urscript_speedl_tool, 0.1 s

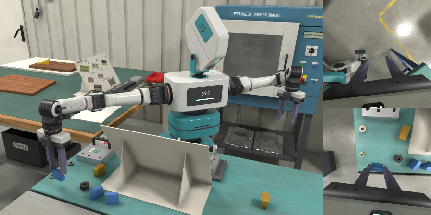R -399 639 938, -1 100 -1, 88 0 -47, 47. L 662 595 1351, 0 100 0, 56 0 -83, 64. Base. Camera 1622, 1 37 93, 100 -1 0

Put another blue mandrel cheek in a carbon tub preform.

speedl(in_tool([0.161, 0.044, -0.148, 0.01, -0.01, -0.40]), a=5) # right
rq_move(183) # right
speedl(in_tool([0.000, 0.000, 0.000, 0.00, 0.00, 0.00]), a=5) # left
rq_move(128) # left
set_base([0.000, 0.000, 0.00])
